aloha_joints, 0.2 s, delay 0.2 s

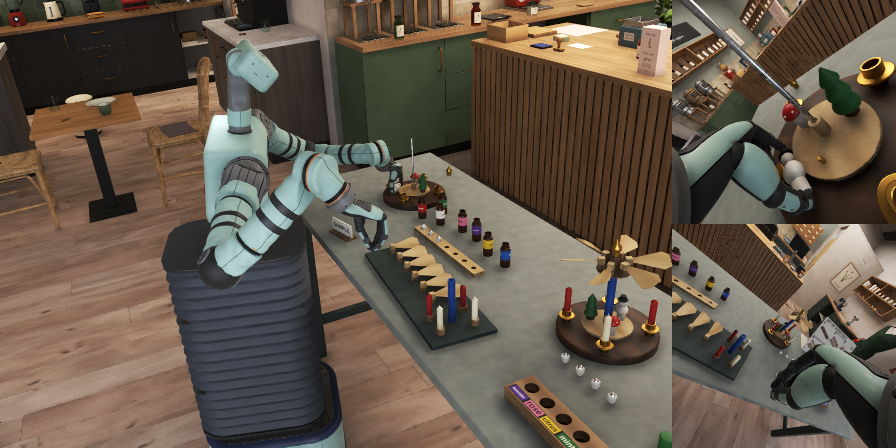R joints -20 75 67 110 125 -115 45, 320 -546 311, 0 1 -100, 100 -8 0, 0, tips 12 36 104, 18 44 105, 3 41 105. L joints 38 47 -31 103 57 -128 133, 531 338 39, 6 8 -99, -58 -81 -10, 44, tips 13 -1 104, 13 -78 107, 6 -37 63. Torso joints 228. Base. Camera 190 -1647 928, 5 89 -45, 99 -10 -10
[0.656, 0.812, -0.539, 1.794, 1.001, -2.232, 2.322, 0.55, 0.013, -0.001, 0.104, 0.013, -0.078, 0.107, 0.006, -0.037, 0.063, -0.347, 1.308, 1.173, 1.921, 2.182, -2.013, 0.789, 0.00, 0.012, 0.036, 0.104, 0.018, 0.044, 0.105, 0.003, 0.041, 0.105, 0.228, 0.000, 0.000, 0.000]

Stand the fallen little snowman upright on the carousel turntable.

[0.656, 0.812, -0.539, 1.794, 1.001, -2.231, 2.321, 0.33, 0.013, -0.013, 0.105, 0.013, -0.073, 0.108, 0.006, -0.037, 0.060, -0.347, 1.308, 1.172, 1.921, 2.182, -2.012, 0.789, 0.00, 0.013, 0.040, 0.103, 0.018, 0.042, 0.104, 0.003, 0.040, 0.104, 0.228, 0.000, 0.000, 0.000]
